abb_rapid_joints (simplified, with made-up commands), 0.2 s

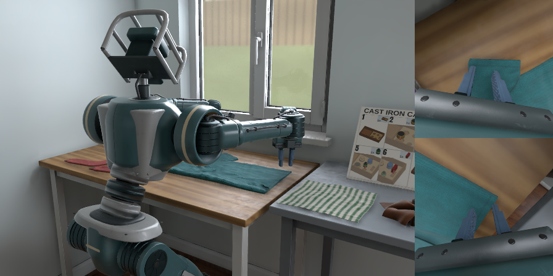R joints 90 32 -93 61 -87 88 -16, 590 -244 807, -2 1 -100, 71 -70 -2, 32. L joints 91 15 -97 49 98 -70 -6, 658 109 812, 20 -17 -96, -63 -78 1, 32. Torso joints 257. Base. Camera -810 -861 1291, 78 57 -24, 59 -81 -1
T_ROB_R: MoveAbsJ [89.9,31.7,-93.5,61.1,-87.3,87.8,-16.2], v10, fine, tool0;
T_ROB_R: g_MoveTo 31.8;
T_ROB_L: MoveAbsJ [91.0,15.3,-97.4,48.7,97.6,-70.0,-6.3], v10, fine, tool0;
T_ROB_L: g_MoveTo 32.2;
Set_torso [257.3];
Set_base [0.0,0.0,0.0];

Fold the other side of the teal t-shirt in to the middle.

T_ROB_R: MoveAbsJ [89.5,30.6,-93.6,59.1,-87.9,87.0,-17.1], v50, fine, tool0;
T_ROB_L: MoveAbsJ [90.4,15.2,-97.8,48.9,95.7,-66.9,-0.1], v60, fine, tool0;
T_ROB_L: g_MoveTo 32.7;
Set_base [0.2,0.0,0.0];
